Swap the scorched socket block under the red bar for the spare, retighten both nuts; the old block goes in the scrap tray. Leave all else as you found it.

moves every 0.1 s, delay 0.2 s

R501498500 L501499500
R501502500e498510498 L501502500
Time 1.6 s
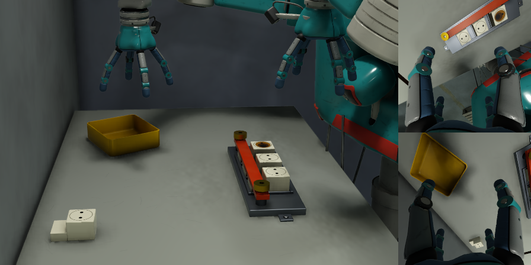C520 R466585559500600500534500406126t500427623i572500623m500572623r428500623e498540624 L551568507501600500465500594126t500573623i573500623m500427623r427500623e560529437

R501509500e497527498 L501509500e497515501
R501518501e496540498 L500517501e495525501
R500523500e496545497 L500522500e494530502
R501523500e496542496 L501522500e495528500
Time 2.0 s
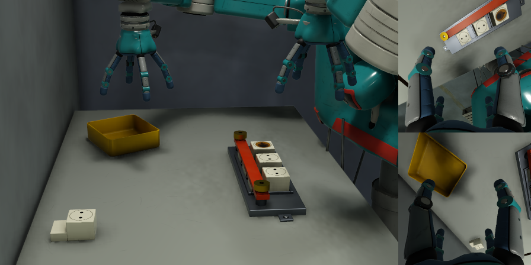C520 R466588559500600500534500406126t500427623i572500623m500572623r428500623e497545623 L551571507501600500465500594126t500573623i573500623m500427623r427500623e559532437

R502519500e497537496 L502519501e495524501
R502512501e497530495 L501512501e496518501
R501503501e498518496 L501504500e498509501
hold
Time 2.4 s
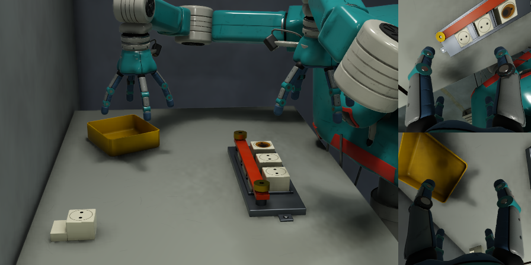C520 R466598559500600500534500406126t500427623i572500623m500572623r428500623e495563622 L551581507501600500465500594126t500573623i573500623m500427623r427500623e557544438

hold
hold
hold
B500500499
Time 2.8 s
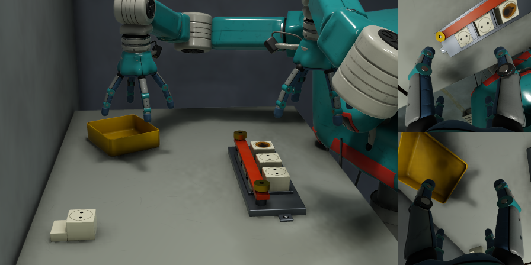C520 R466598559500600500534500406126t500427623i572500623m500572623r428500623e495568621 L551581507501600500465500594126t500573623i573500623m500427623r427500623e556547438

B498500490
B495500475
R502498502 L502498502 B491500459
B489499447
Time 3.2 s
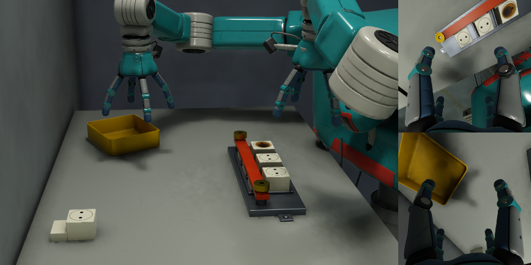C520 R467598564500600500531500405126t500427623i572500623m500572623r428500623e498568625 L550581508501600500468500595126t500573623i573500623m500427623r427500623e554547439

R501498501 L501499501 B487497438
R499499501 B486495431
B486494425
L500499501 B487492425
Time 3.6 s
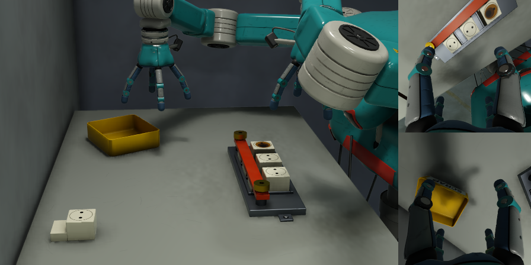C520 R477598586500600500516500401126t500427623i572500623m500572623r428500623e517568641 L551581518501600500483500599126t500573623i573500623m500427623r427500623e543547449

R500500500 B489489431
B491487442
B494485459
B497483476
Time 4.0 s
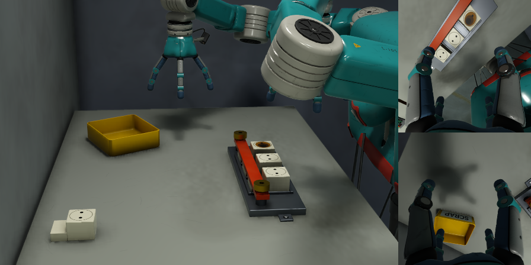C520 R489598605500600500501500400126t500427623i572500623m500572623r428500623e534568652 L551581527501600500498500600126t500573623i573500623m500427623r427500623e534547459

R500499499
L501499499
R501497499
hold
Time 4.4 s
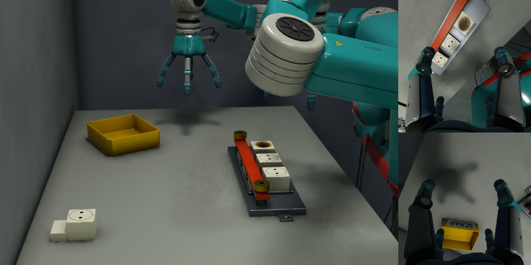C520 R492598611500600500496500400126t500427623i572500623m500572623r428500623e543568657 L551581530501600500504500600126t500573623i573500623m500427623r427500623e530547464

hold
hold
L502498500
hold
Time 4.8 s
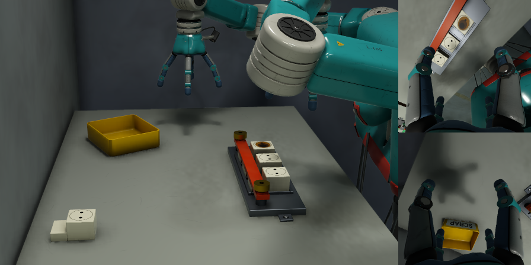C520 R493598611500600500496500400126t500427623i572500623m500572623r428500623e543568657 L551581530501600500504500600126t500573623i573500623m500427623r427500623e530547464

hold
R504499494500510500500t500504500i496500500m500496500r504500500e500494501 L497502496500510500500t500496500i496500500m500504500r504500500e502496492 B500500500
R508500488500521500500t500512500i488500500m500488500r512500500e501486502 L494504491500520500500t500488500i488500500m500512500r512500500e506490484
R511499485500527500500t500512500e501480502 L494505488500525501500t500488500i488500500m500512500r512500500e505495482
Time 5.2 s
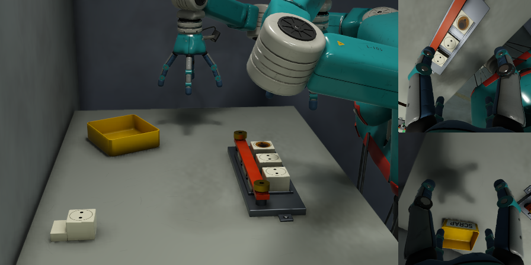C520 R493598611500600500494500400126t500428623i572500623m500572623r428500623e544568657 L551581530501600500506500600126t500573623i573500623m500427623r427500623e530547464

R509500482500530500500t500510499i490500499m500490499r510500499e499483498 L492506487500528501500t500490500i489500500m500511500r511500500e505498481
R509501482500531500500t500506499i490500499m500490499r510500499e498486495 L490508486500529500500t500494500i489500500m500511500r511500500e506500482
R511500482500531500500t500505500i489500500m500489500r511500500e498488496 L492506487500529500500t500495500i489500500m500511500r511500500e504505484
R512500482500532500500t500505500i488500500m500488500r512500500e497492494 L493506487500529500500t500495500i489500500m500511500r511500500
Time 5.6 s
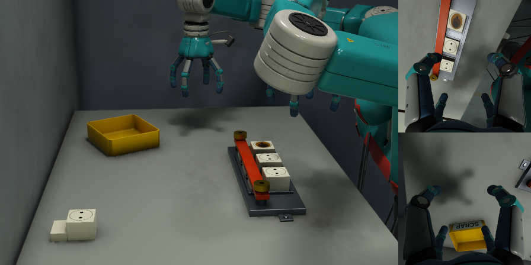C520 R498599603500600500448500415101t500443623i557500623m500557623r443500623e544559657 L547585524500600500549500587101t500558624i557500624m500443624r443500624e533544455

R511501482500532500500t500506500i488500500m500488500r512500500e496499493 L492507487500530500500t500494500i489500500m500511500r511500500
R510501482500532500500t500507500i488500500m500488500r512500500e496501493 L491507487500530501500t500493500i489500500m500511500r511500500e505505485
R511501483500532500500t500508500i488500500m500488500r512500500 L492506488500529501500t500492500i488500500m500512500r512500500e506502484
R512500483500532500500t500509500i488500500m500488500r512500500 L492506488499529500500t500491500i488500500m500512500r512500500e504507488
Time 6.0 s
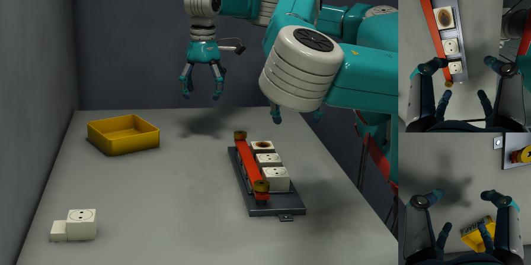C520 R501600596500600501418500443083t500448623i544500623m500544623r456500623e543557655 L543588519500600500579500562084t500552624i545500624m500455624r455500624e533548450

R512501483500532500500t500509500i488500500m500488500r512500500 L491507488499530500500t500491500i488500500m500512500r512500500e503511489
R511501484500532500500t500512500i495500500m500495500r505500500 L490507488500530500500t500489500i494500500m500506500r506500500
R511500484500532500500t500512500i495500500m500495500r505500500 L491506488500530500500t500488500i495500500m500505500r505500500
R511500483500532500500t500509500i499500500m500499500r501500500 L492506487500529501500t500493499i497500499m500503499r503500499e507505485
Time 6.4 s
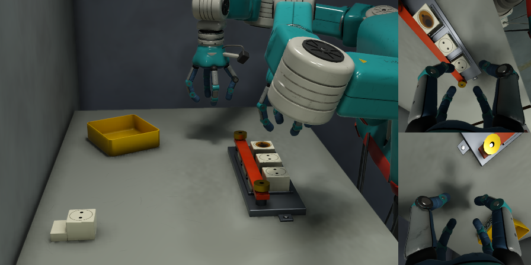C520 R507601588500600500400500494056t500461623i530500623m500530623r470500623e540557651 L539592513500600500599500516057t500539624i531500624m500469624r469500624e536552442

R511501483500532501500t500502499i491500498m500491498r509500498 L492507487500529501500t500496498i490500497m500510497r510500497e509499484
R511501482500532501500t500503500i499500500m500499500r501500500 L491507487500530500500t500496500i499500500m500501500r501500500e508502486
R511501482500532500500t500504500i495500499m500495499r505500499 L491507487500530500500t500495500i495500499m500505499r505500499
R511501482500532500500t500510497i489500496m500489496r511500496 L492507488500530500500t500490498i489500496m500511496r511500496
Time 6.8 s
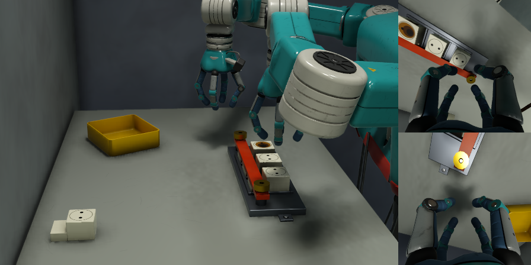C520 R511602580500600500409500541043t500469623i525500622m500525622r475500622e538557646 L535596507500600500596500472042t500531622i525500622m500475622r475500622e539554436

R511501483500531500500t500501500i499500500m500499500r501500500 L493508488499529500500t500499500i499500500m500501500r501500500
R511502483500531500500i505500502m500505502r495500502 L493509489499529501500i506500502m500494502r494500502
R511504484500531500500t500497502 L493510490500529501500
R511506484500526501500i505500501m500505501r495500501 L493512490500525500500
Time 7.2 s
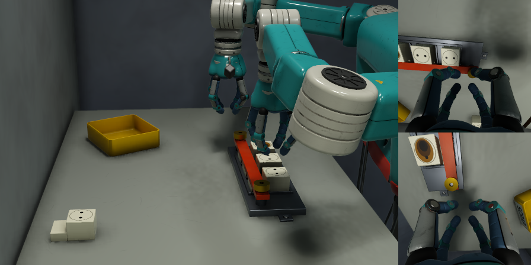C520 R516603572500600500438500579036t500474622i523500622m500523622r477500622e536557641 L531600502500600500574500433035t500526622i522500622m500478622r478500622e542559432

R510508484500520501500 L494512490500519500500
R509508485500511500500 L495512492500510500500
R507507489 L496510494
R504504494 L498505497
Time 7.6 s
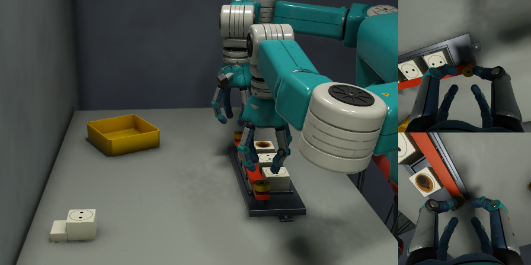C520 R520607565500600500464500593041t500473623i527500623m500527623r473500623e535558636 L528606498500600500552500415042t500528623i527500623m500473623r473500623e544563428

L500500499
L501499500
hold
L501499500500501500500
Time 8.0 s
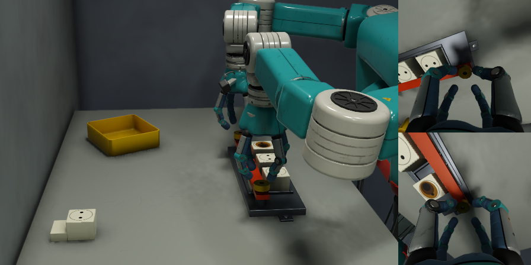C520 R521608564500600500464500593042t500473623i528500623m500528623r472500623e534559634 L527607497500600500552500415042t500528623i527500623m500473623r473500623e545564428

hold
R502498500
R502497500
hold
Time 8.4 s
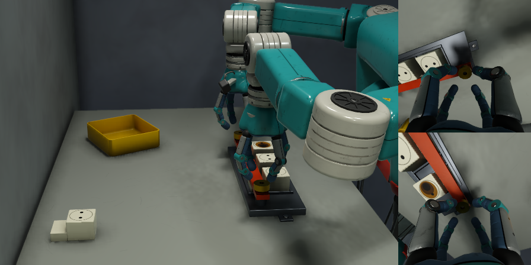C520 R521608564500600500464500593042t500473623i528500623m500528623r472500623e534559635 L527607497500600500552500414042t500528623i527500623m500473623r473500623e545564428

hold
hold
R502502500500508500500 L501502500500505500500
R503506500500515500500 L501505499500510500500
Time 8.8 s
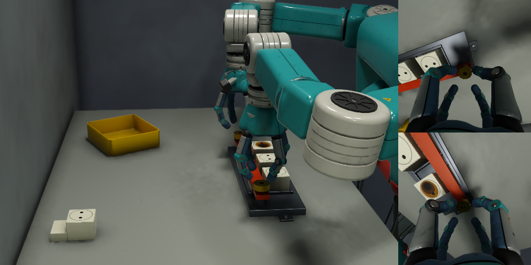C520 R521608564500600500464500593042t500473623i528500623m500528623r472500623e534559635 L527607497500600500552500414042t500528623i527500623m500473623r473500623e545564428

R503507500500513501500 L501507499499509500500
R503507500500508501500 L501508500499506501500
R502506500500504500500 L501507500500503501500
R501505500 L501505500
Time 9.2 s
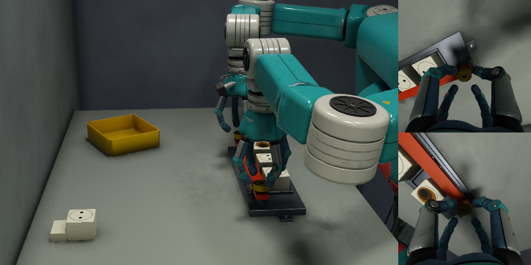C520 R522611564500600500481500598042t500473623i528500623m500528623r472500623e534560635 L527611497500600500541500409042t500528623i527500623m500473623r473500623e545566428

R501504500 L501504499
R501503500 L501503500
hold
hold
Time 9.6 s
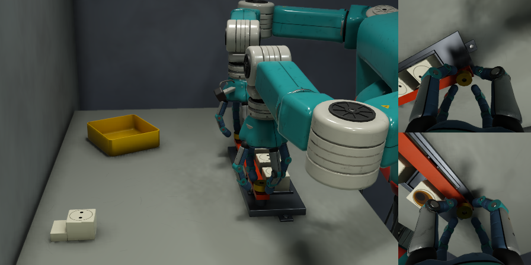C520 R522613564500600500483500598042t500473623i528500623m500528623r472500623e534561635 L527613497500600500540500408042t500528623i527500623m500473623r473500623e545567427

hold
hold
hold
L502498500
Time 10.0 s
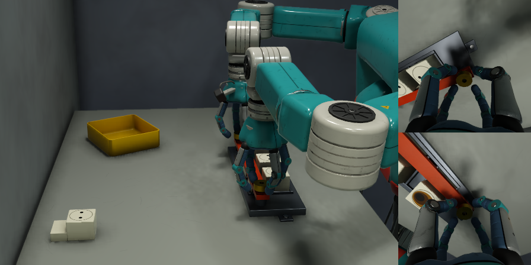C520 R522613564500600500483500598042t500473623i528500623m500528623r472500623e534562635 L527613497500600500540500408042t500528623i527500623m500473623r473500623e545568427

L502497500
hold
hold
hold
